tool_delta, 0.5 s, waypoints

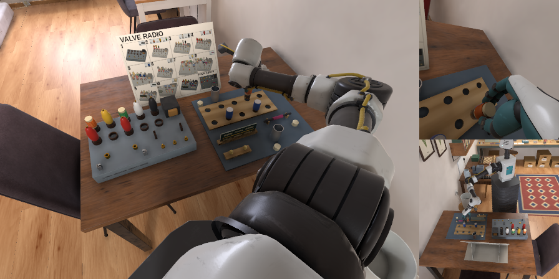R 170 532 651, 0 100 0, 60 0 80, 23, tips 15 26 124, 24 63 126, 7 63 125, -10 41 57, -22 41 52. Base. Head -49 53. Camera 698, 2 81 59, 100 -2 0

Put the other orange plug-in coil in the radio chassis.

R575393483500500457485t502520494i498489496m500491496r500502499l500500500 B500500500 E500500
